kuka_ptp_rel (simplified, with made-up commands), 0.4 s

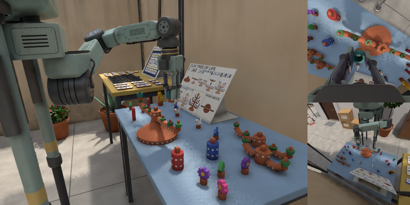R joints -75 110 70 127 63 93 -82, 574 36 214, 1 0 -100, -44 90 -1, 28. Torso joints 616. Base. Camera 266 -641 408, 31 90 -29, 94 -34 -5

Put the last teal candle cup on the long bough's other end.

PTP_REL {A1 10.96, A2 -0.61, A3 -0.24, A4 2.64, A5 0.44, A6 -0.72, A7 -15.91}
GRIP(18.6)
SET_torso({t1 0.8})
